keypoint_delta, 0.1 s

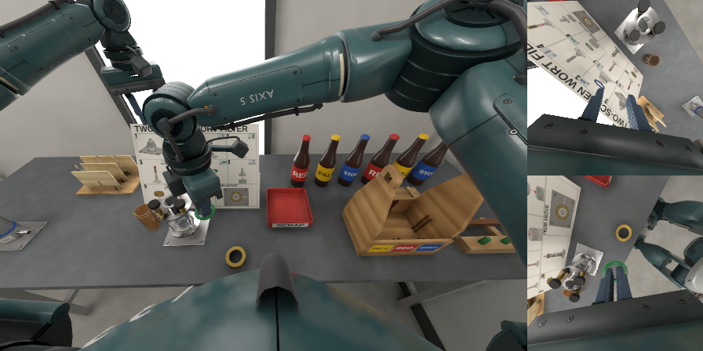R -125 311 216, -5 100 -4, 60 0 -80, 7. L -293 221 445, 0 100 0, -84 0 -54, 40. Base. Head 3 45. Camera 549, 0 70 71, 100 0 0

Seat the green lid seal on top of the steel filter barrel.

R500500500498500504503500496 L500500500 B496529495
